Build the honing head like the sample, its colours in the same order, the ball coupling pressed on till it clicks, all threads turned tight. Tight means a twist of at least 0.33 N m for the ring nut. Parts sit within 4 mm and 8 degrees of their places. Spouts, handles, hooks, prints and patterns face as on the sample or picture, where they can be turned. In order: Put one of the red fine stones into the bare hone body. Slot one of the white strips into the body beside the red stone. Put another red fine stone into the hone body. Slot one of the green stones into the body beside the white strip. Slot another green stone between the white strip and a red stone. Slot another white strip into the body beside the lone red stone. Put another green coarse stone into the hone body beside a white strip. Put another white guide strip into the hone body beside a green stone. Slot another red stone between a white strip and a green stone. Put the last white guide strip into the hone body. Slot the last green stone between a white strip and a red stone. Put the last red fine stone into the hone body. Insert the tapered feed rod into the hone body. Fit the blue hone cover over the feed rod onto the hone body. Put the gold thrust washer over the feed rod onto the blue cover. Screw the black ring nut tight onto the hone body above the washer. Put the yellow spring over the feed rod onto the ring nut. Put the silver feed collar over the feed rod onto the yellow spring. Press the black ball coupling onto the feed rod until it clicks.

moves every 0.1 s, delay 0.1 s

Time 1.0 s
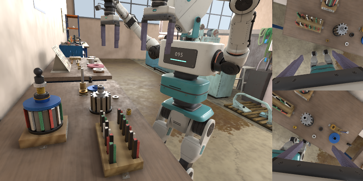C520 R459522500500600500431500573128e486480566 L521518427500600500431500572128e591466403

hold
B501500496
B502500486
B504500473
L499500501 B506500460
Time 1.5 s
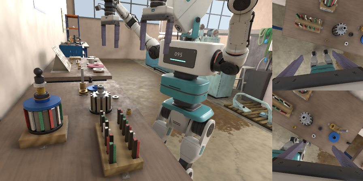C520 R459522504500600500433500574128e487480567 L519518428500600500433500574128e589466403

R500500501 B507500449
R500500501 B508499440
R500500502 L500500501 B510499433
B511499429
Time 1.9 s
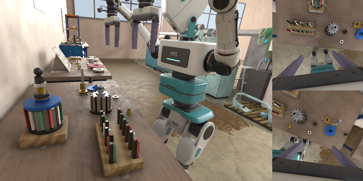C520 R460522523500600500446500584128e497480580 L506518439500600500446500584128e573466402

B511500427
B510500428
B510499432
B509499438
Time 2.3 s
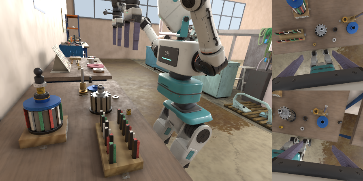C520 R467522550500600500469500595128e519480597 L491518457500600500469500595128e543466406

B508499446
R500500499 B506500456
B504500468
B502500481
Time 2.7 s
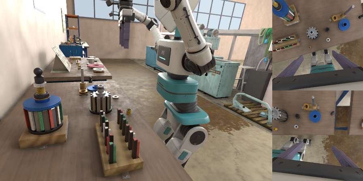C520 R473522563500600500482500598128e530480603 L484518468500600500481500598128e531466410

R500500499 L500500499
R499500499
hold
L500500499
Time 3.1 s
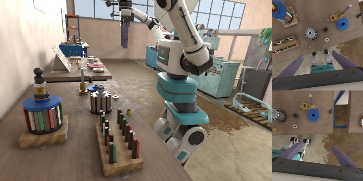C520 R474522565500600500484500599128e533480604 L484518470500600500484500599128e528466411

hold
hold
L501503495500497500460
L501506488500494500460
L502510478500489500460
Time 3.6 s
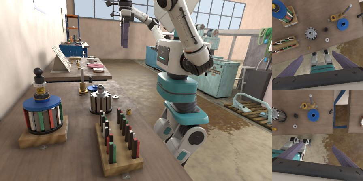C520 R474522565500600500484500599128e533480604 L484519468500600500480500598128e529466408

L503516467500484500500
L504522456500479500500e518504465
L504525448500475500471e522505462
L505526445500473500500e523508461
